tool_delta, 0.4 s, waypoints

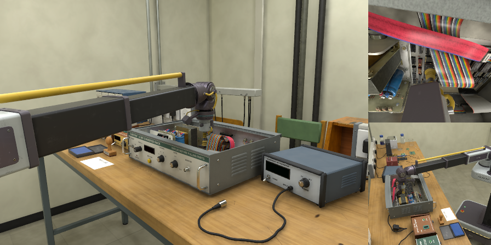R 68 276 976, 0 100 0, 86 0 -52, 0. Camera 337, -1 19 98, 100 3 0

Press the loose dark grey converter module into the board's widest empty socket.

R500501532
